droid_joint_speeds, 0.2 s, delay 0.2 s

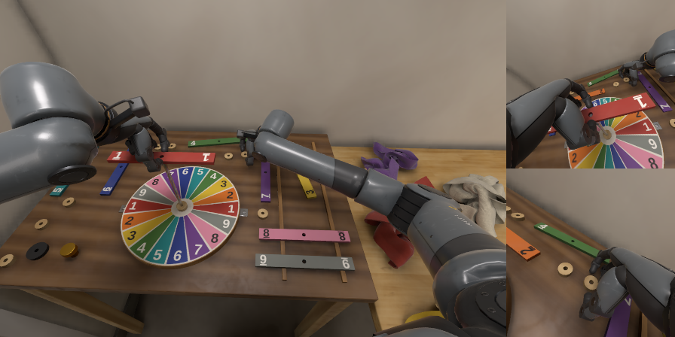R joints 42 42 -48 92 39 -59 62, 676 -116 -1, -2 30 -96, 100 -6 -4, 24, tips 17 19 107, 26 74 109, 6 44 74, -13 40 66. L joints 61 77 -50 138 68 -72 82, 500 94 198, -8 -26 -96, -100 3 7, 12, tips 17 -26 108, 26 -65 109, 6 -45 63, -14 -43 56. Torso joints 629. Base. Camera 128 -18 525, 67 -15 -72, -22 -98 0

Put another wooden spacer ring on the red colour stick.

[0.01, 0.00, 0.00, -0.01, 0.01, 0.00, -0.01, 0.82, 0.005, -0.011, -0.002, 0.004, 0.013, -0.005, 0.000, 0.000, 0.000, 0.000, 0.000, 0.000, -0.29, -0.09, -0.33, 0.00, -0.57, 0.21, 0.13, 1.00, 0.000, 0.000, 0.000, 0.000, -0.005, 0.002, 0.000, 0.000, 0.000, 0.000, 0.000, 0.000, -0.004, 0.000, 0.000, 0.00]
